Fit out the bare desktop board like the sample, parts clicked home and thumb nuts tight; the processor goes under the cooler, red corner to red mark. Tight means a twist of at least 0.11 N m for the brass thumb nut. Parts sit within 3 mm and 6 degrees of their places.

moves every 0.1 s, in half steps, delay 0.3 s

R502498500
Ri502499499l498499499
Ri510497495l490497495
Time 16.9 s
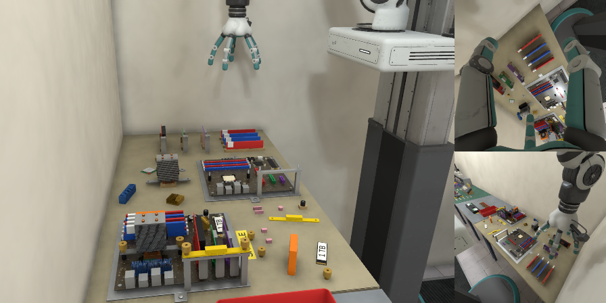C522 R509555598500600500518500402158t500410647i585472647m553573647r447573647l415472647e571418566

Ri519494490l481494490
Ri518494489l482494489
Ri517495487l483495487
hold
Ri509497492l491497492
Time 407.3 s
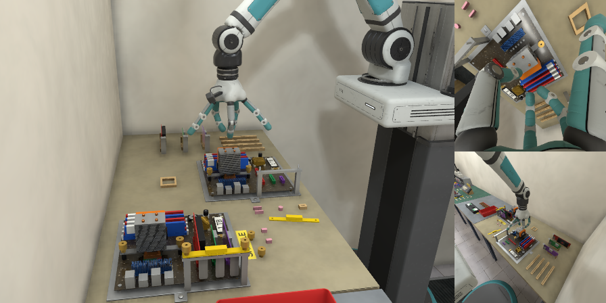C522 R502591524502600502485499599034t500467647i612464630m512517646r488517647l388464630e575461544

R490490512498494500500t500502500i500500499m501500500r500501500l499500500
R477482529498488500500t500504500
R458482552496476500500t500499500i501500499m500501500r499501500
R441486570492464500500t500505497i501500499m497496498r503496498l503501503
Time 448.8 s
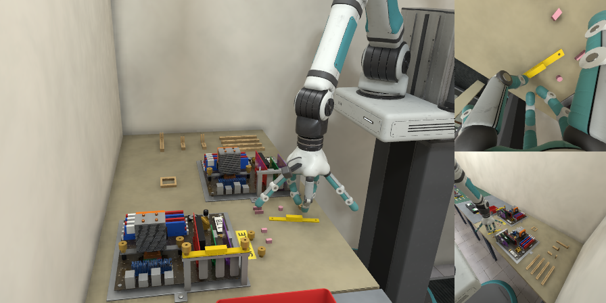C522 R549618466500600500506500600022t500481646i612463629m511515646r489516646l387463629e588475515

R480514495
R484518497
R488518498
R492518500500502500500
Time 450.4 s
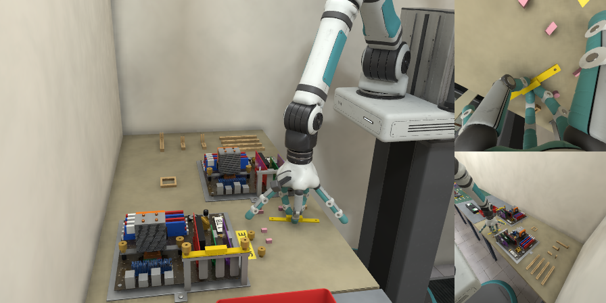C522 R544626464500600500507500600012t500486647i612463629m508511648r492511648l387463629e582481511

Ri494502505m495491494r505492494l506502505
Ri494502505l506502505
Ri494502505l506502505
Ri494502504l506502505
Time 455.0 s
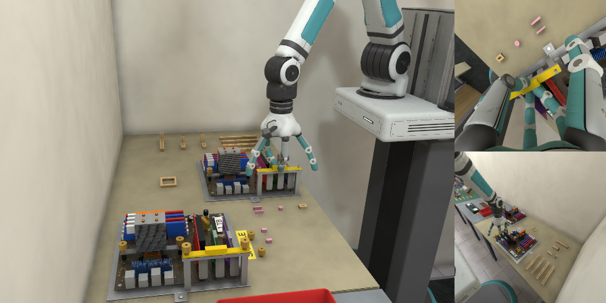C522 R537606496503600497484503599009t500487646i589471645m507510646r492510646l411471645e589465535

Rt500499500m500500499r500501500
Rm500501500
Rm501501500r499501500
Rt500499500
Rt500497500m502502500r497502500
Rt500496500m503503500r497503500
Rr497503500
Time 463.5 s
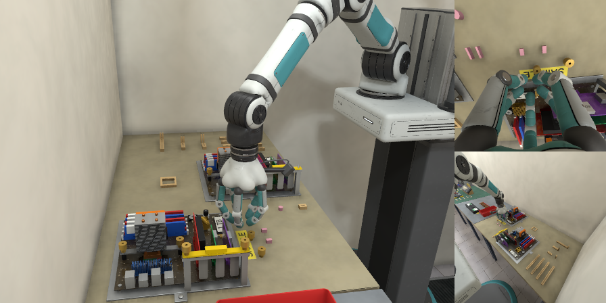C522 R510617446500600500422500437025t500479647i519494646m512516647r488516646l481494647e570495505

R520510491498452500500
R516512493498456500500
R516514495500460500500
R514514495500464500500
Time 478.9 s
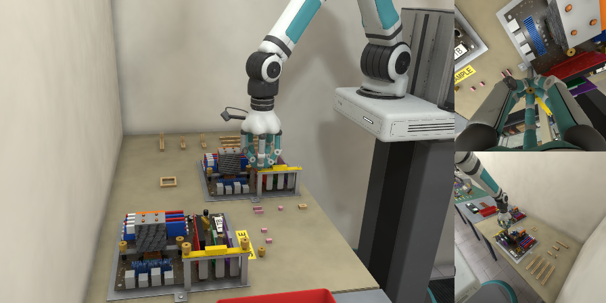C522 R523603493500600500596500528012t500489647i511496646m508512647r491513647l487496647e584468533

R502498502500604500500
R500498502500604500500i487507491m488487489r508487491l517503490
R500498502498604500500
R500498500498606500500
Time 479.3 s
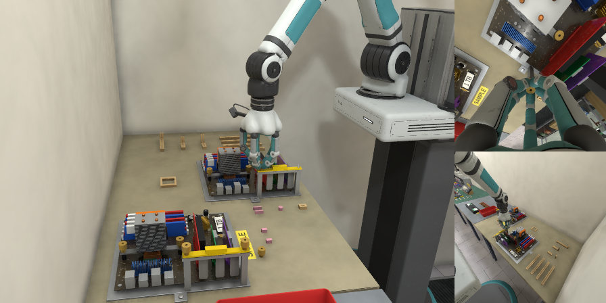C522 R523603493500600500594500467011t500489647i511495646m510511647r492513646l487497647e584468533

R500498500500606500500i487508491m487488490r507488492l516502490
R500496500500604500500
R500496500500604500500
R498498500500604500500
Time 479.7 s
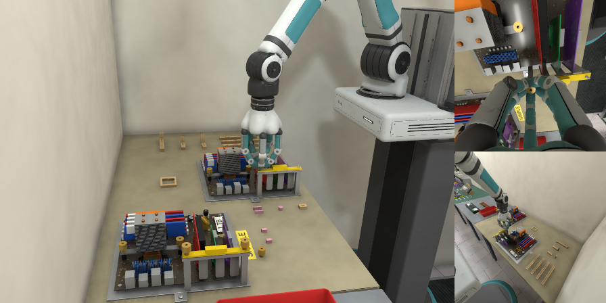C522 R523603494500600500542499409011t500489647i512495646m510511647r492513646l487497647e584468533

R498498500500604502500
R496496500498604502500
R496496500498606500500
R496496500500606500500
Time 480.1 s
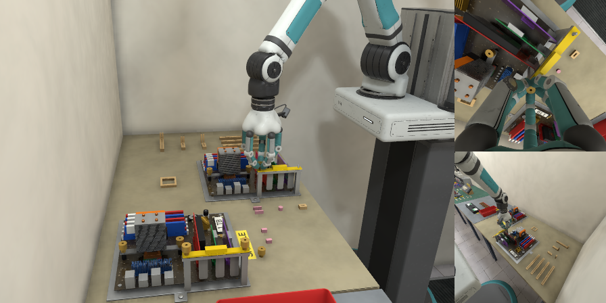C522 R524603494500600500464500407011t500489647i512495646m509511647r491512646l488496646e584468533

R496496500500604502500t500512493i487509491l516501491
R496496500498604502500
R494496502498604500500
R494496502500604500500
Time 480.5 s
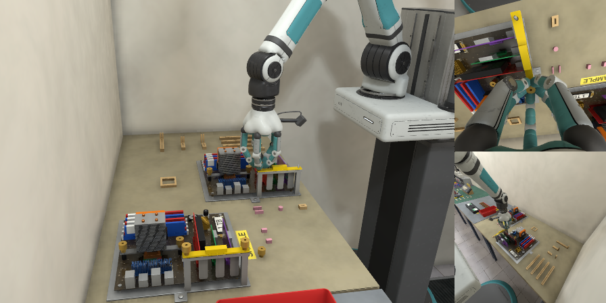C522 R524603493501600500408501461011t500489647i512495646m509511647r491512646l488496647e584468533

R496496502500604502500
R496496504500604502500l516504491
R496496504500606500500
R496496504500606500500
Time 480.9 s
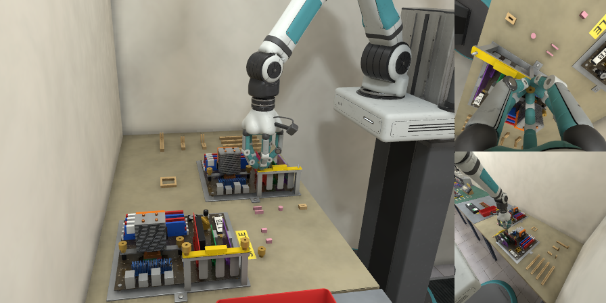C522 R524603493501600500408501539011t500488647i512496646m508511647r491512646l487495647e584468533

R498496506500604502500
R498496506500604502500
R500496506500604500500i487507491m491487491r510490492
R500496504500604500500
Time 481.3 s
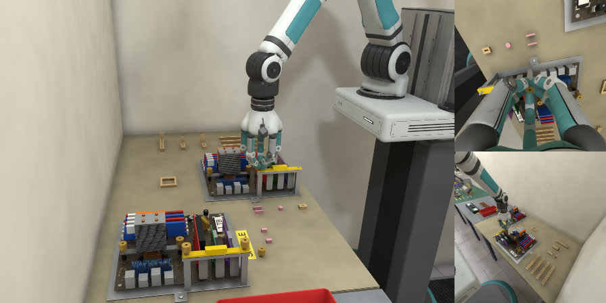C522 R524603493501600500464500593011t500488647i511496646m507512646r490512646l487495647e584468533

R500496504500604500500
R500496504500584502500l517505490
R500496504500544502500
hold
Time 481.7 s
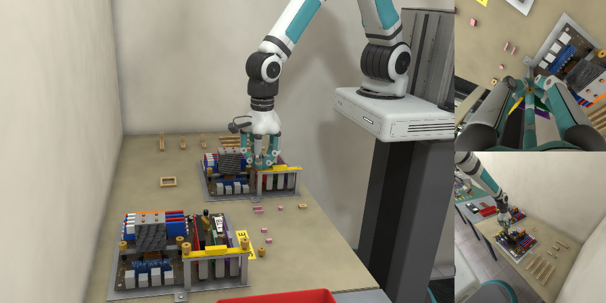C522 R523603493500600499541500591012t500488647i511496646m507512647r490512646l487495647e584468533

hold
Rt500510495i490505494m493489493r508491494l514503492
Rt500504498i496502498m497496498r503496498l506501497
Rt500499500i501500500m500501500r500501500l499500500
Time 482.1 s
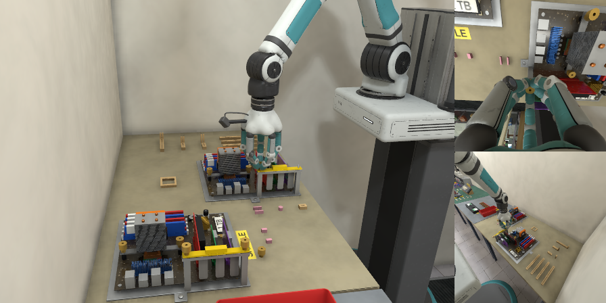C522 R523603493500600499566501575012t500488647i512496646m508512647r490513647l486496647e584468533

hold
Rt500499499m500500499r500500499
Ri501500499m501500499r500500499l500500499
Rt500498499i503499499m502502499r499502499l498499499
Rt500494500i506498500m504504500r497505500l495498499
Rm503503500
Ri503499501r499502500l498499500
Rt500499500
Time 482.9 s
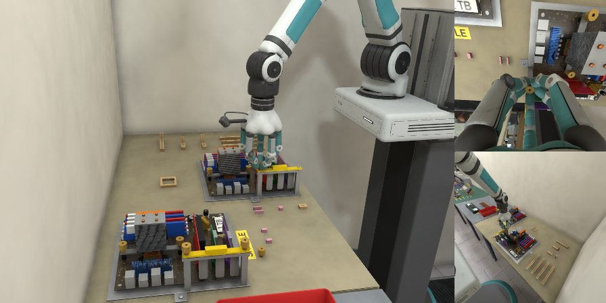C522 R523603493500600500566501575020t500484647i515495645m510515646r488516646l483494647e584468533

Rm500499500r501499500l501500500
R502498502500494500500r502498501
R502498502500460500500r502498500
R502498502500420500500
R502498502500400500500
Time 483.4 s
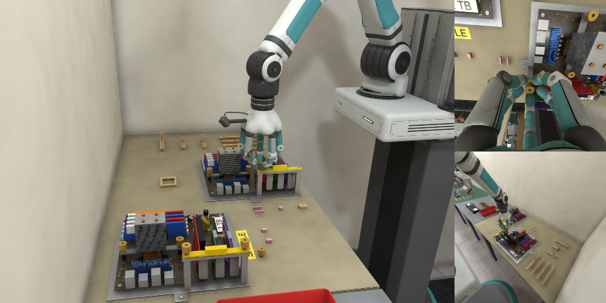C522 R523603493500600500565501576025t500480647i518494646m512516646r487518646l481493647e584468533

R502498502500396500500
R502498504500396500500
R500498504500396500500
R500498502500396500500
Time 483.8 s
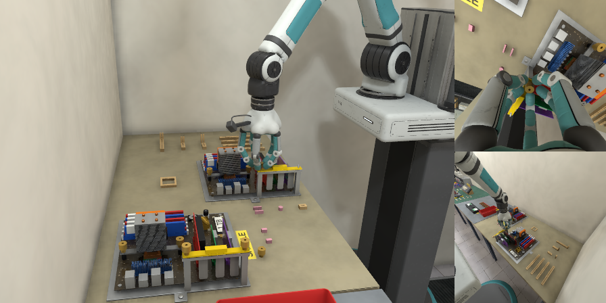C522 R523603493500600500511500599023t500480647i518494646m511516646r488516646l481494647e584468533

R502498502500396500500
R502498502500394502500
R502498502500394502500
R502498502500396500500
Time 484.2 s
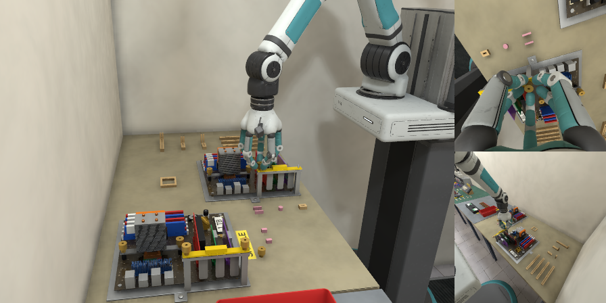C522 R523603493500600500436500577023t500480647i518494646m511515646r488516646l481494647e584468533

R500498502500396500500
R500498502500396500500
R502498502500396500500
R502498502500396500500
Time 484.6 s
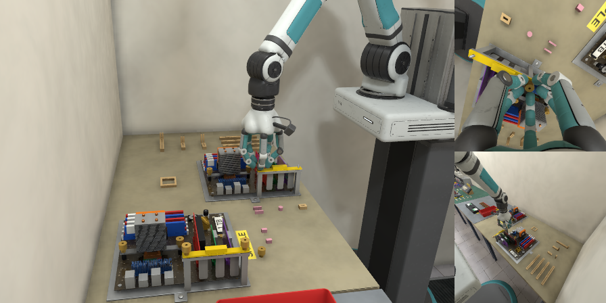C522 R523603493500600500400500507023t500480647i518494646m511515646r488516646l481494647e584468533

R502498502500396500500
R502498502500396500500
R500498502500396500500
R500498502500396502500
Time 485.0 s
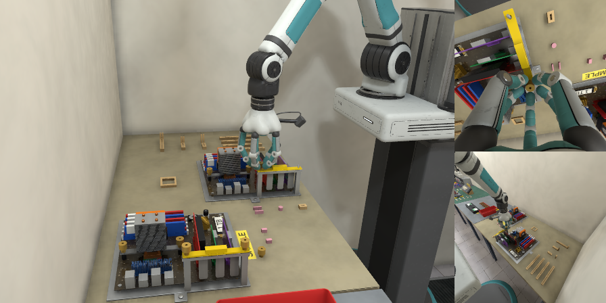C522 R523603493500600500425500434023t500480647i518494646m511515646r488516646l481494647e584468533

R502498504500396502500
R502498504500394500500
R502498502500394500500
R502498502500396500500
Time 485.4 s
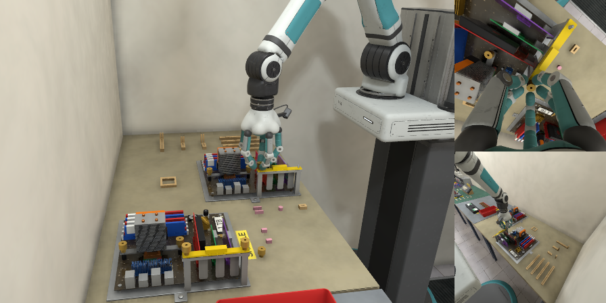C522 R523603493500600500495500400023t500480647i518494646m511515646r488516646l481494647e584468533

R502498502500396502500
R500498502500396502500
R502498502500396500500
R502498502500396500500
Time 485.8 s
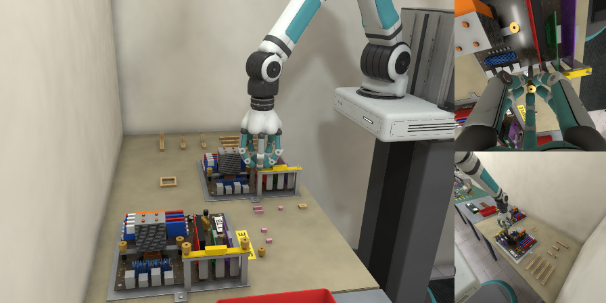C522 R523603493500600500569500427023t500480647i518494646m511515646r488516646l481494647e584468533

R500498502500396500500
R502498502500412500500t500503500i498501500m498498500r501498500l503501500
R502498502500452500500t500505500i496501500m497496500r503496500l505502500
Rt500505500l505502500
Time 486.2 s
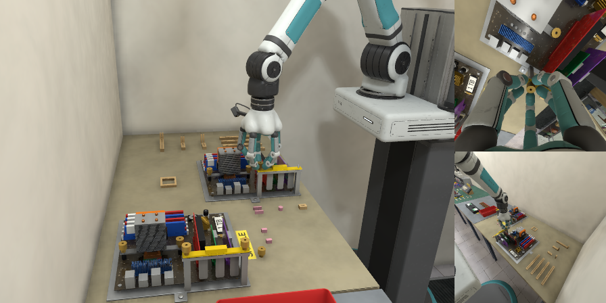C522 R523603493500600500600500498023t500480647i518494646m511515646r488516646l481494647e584468533

Rt500506500i496501500m497496500r503496500l505502500
Rt500506500i496502501m500500499r500499500l505502500
Rt500501499i496502500m500500499r500500499l501500499
Ri495502500r500500499
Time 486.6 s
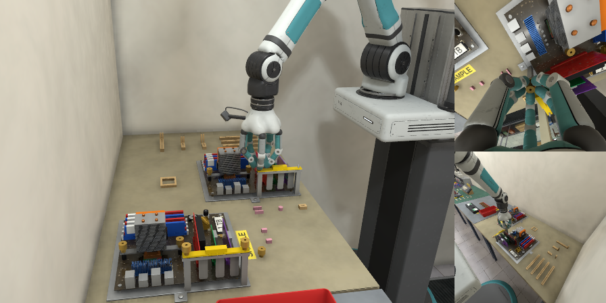C522 R523603493500600500596500529016t500485647i515495646m510513647r490514647l485495647e584468533

Rt500505497i495501497m496495497r504494497l507502496
Rt500510496i491502494m493491495r507490495l512504494
Rt500510496i489503493m493490494r508489494l514504494
hold
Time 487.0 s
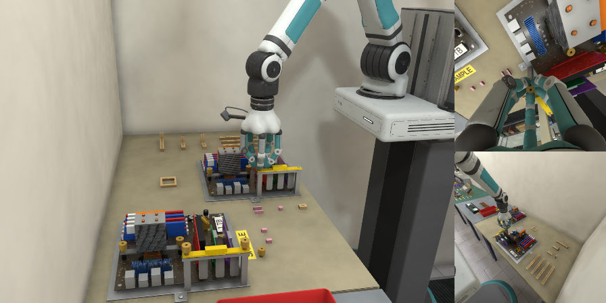C522 R523603493500600500596500529016t500487647i512496648m510514647r490514647l486495647e584468533

Rm493491494
R502498504500516500500m492491494r506489493l512504493
R502498504500558500500
R502498502500592500500
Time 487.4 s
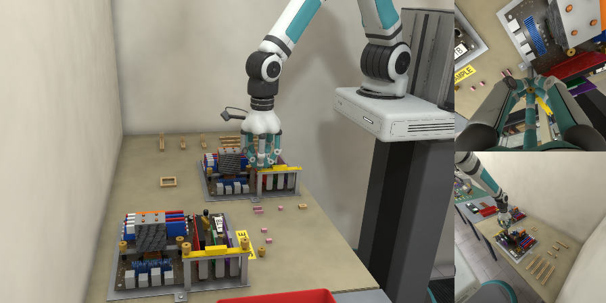C522 R523603493500600500596500529013t500488647i512496647m510512646r491513647l488496647e584468533

R502498502500602500500
R502498502500604500500t500511494i486504491m490489492r508487492l515505491
R502498502500604500500t500513493i485505490m489488491r508486491l516506490
R500498500500604500500
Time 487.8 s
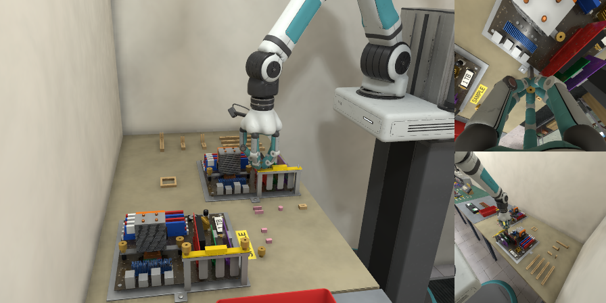C522 R523603493500600500596500471012t500488647i512496647m510512646r491513647l488496647e584468533

R500498500500606500500t500512493
R500498500498606500500r508485491
R500498500498604500500
R498498498500604500500
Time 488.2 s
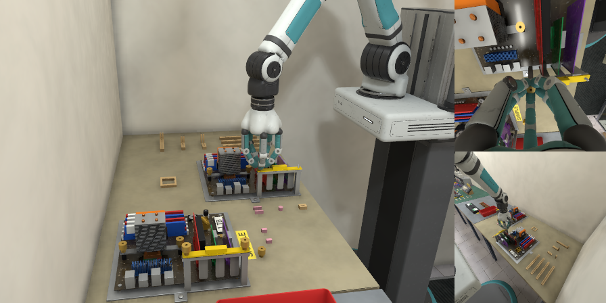C522 R523603494500600500545500411012t500489647i512497647m509512646r492513647l488496647e584468533

R498498498500604500500
R498498500500604502500
R496498500500604502500
R496498500498604500500
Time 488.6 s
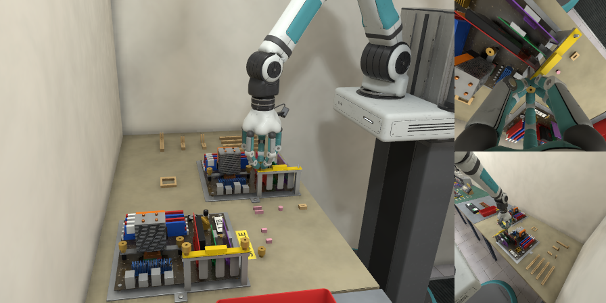C522 R524603494500600500468500405012t500488647i512496647m509512646r492512647l488496647e584468533

R496498500498606500500
R496498500498606500500i484504490r508487491l515507490
R496498500500604502500
R494498502500604502500
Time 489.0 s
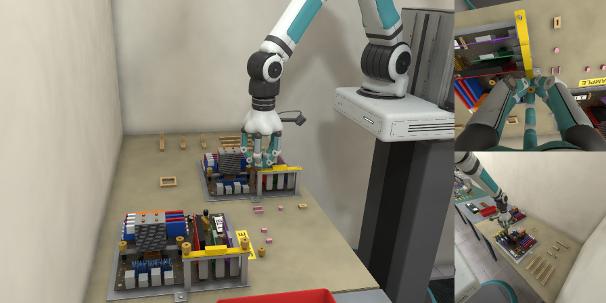C522 R524603493500600500410500457012t500488647i512496647m509512646r492512647l488496647e584468533

R494498502498604500500
R496498502498604500500
R496498504500604502500
R496498504500604502500
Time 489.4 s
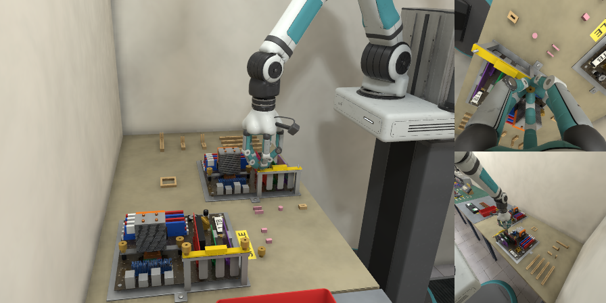C522 R524603493501600500406501535012t500488647i512495647m509511646r492512646l488495647e584468533

R496498504500606500500m489490492r507487492
R496498504500606500500
R498498504500604502500
R498498506500604502500
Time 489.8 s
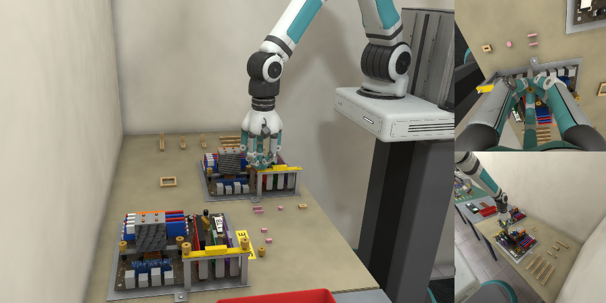C522 R524603493500600500460500592012t500488647i512495646m509511646r491512646l488495647e584468533

R500498506500604500500
R500498504500604500500
R500498504500572500500
R500498504500530500500
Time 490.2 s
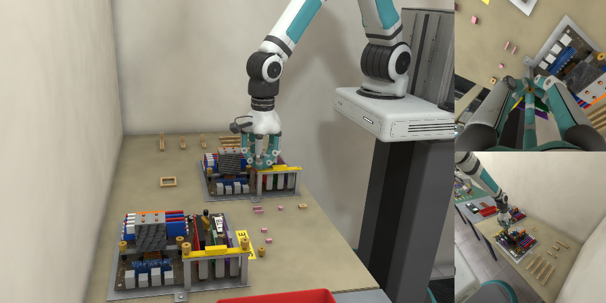C522 R523603493500600500538500593012t500488647i511496646m508512646r491512647l487495647e584468533

hold
Rm491489492r509486490l517508489
Rt500511494i487503492m492490493r508488492l515507491
Rt500505497i494501496m496496497r504494496l507503496
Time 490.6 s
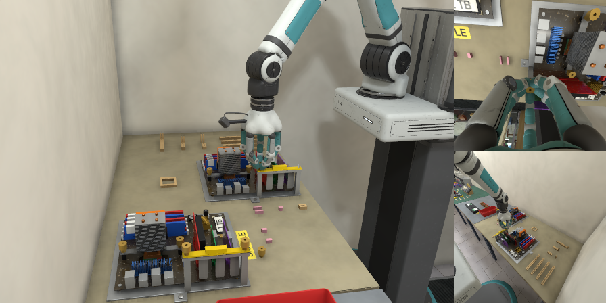C522 R523603493500600499566500575012t500488647i511496646m508512646r490512647l487495647e584468533

Rt500499500i501500500m499500500r500500501l500499500
Rm500501500r500501500
Rl499500500
Rt500500499i501500499m501501499r500500499
Rt500498499i502499499m501502499r499501499l499500499
Rt500493499i505498500m503504500r497504499l495499499
Rr497505500l494499499
Rt500497500i504499501m502502501r499503500l496500499
Rr501500500l499500499
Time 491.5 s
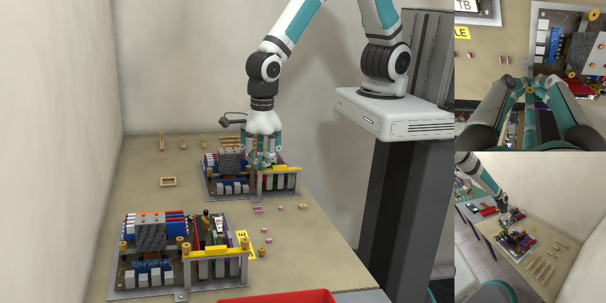C522 R523603493500600500566500575018t500485647i514496646m510514646r489514647l485494647e584468533

Rm500499500r502498500l501500500
R502496502500498500500
R502498502500468500500
R502498502500426502500
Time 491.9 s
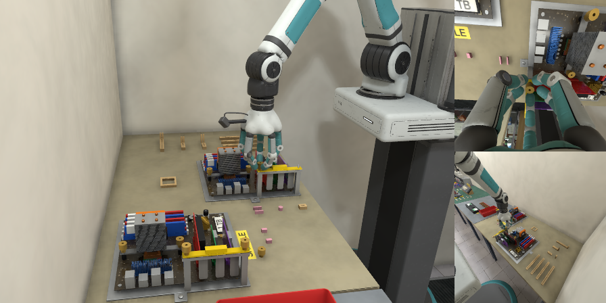C522 R523603493500600500566500575025t500480646i518494646m512517647r488517647l481494646e584468533

R502498502500402502500
R502498502500396500500
R500498502500396500500
R500498504500396500500
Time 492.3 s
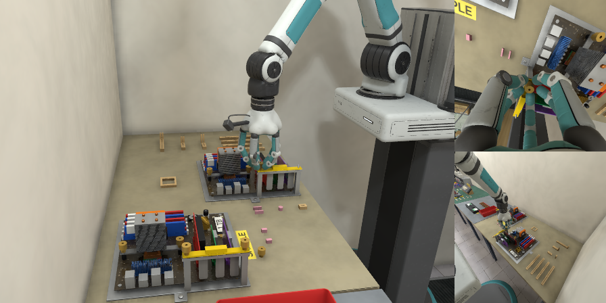C522 R523603493499600500524500597023t500480646i518494646m512516646r488516647l481494646e584468533

R502498504500396500500
R502498502500396500500
R502498502500396500500
R502498502500396500500
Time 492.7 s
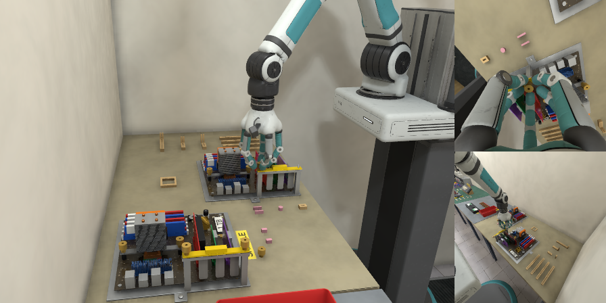C522 R523603494500600500447500585023t500480646i518494646m512516646r489516647l481494646e584468533

R502498502500394500500
R500498502500394500500
R500498502500396500500
R502498502500396500500
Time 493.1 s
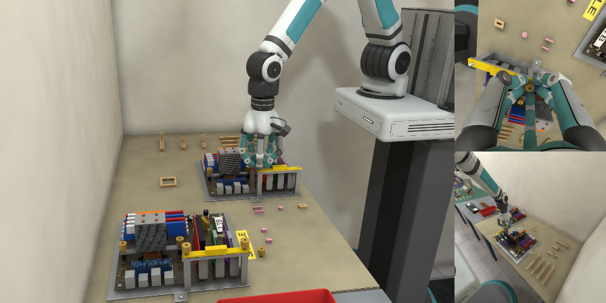C522 R523603493500600500402500521023t500480646i518494646m512516646r489516647l481494646e584468533

R502498502500396500500
R502498502500396500500
R500498502500396502500
R500498502500396502500
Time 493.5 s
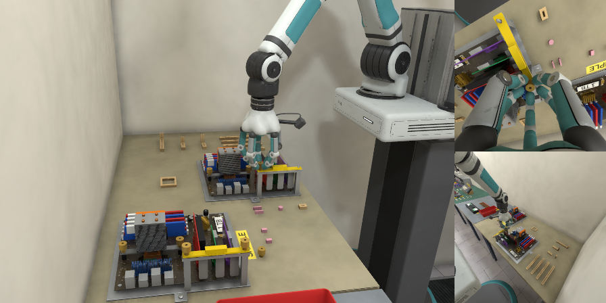C522 R523603493500600500417500445023t500480646i518494646m512516646r489516647l481494646e584468533

R502498502500396500500
R502498502500396500500
R502498502500396500500
R502498502500394500500
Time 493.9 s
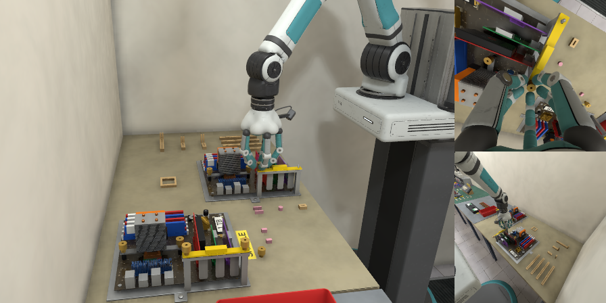C522 R523603493500600500481500402023t500480646i518494646m512516646r489516647l481494646e584468533

R502498502500394500500
R502498504500396502500
R500498504500396502500
R502498502500396500500
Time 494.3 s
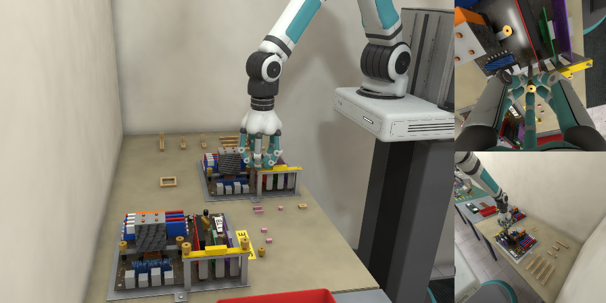C522 R523603493500600500558500419023t500480646i518494646m512516646r489516647l481494646e584468533

R502498502500396500500
R502498502500396500500
R500498502500406500500t500502500i498500500m499499500r501498500l502501500
R500498502500444500500t500505500i495501500m497496500r503496500l504502500
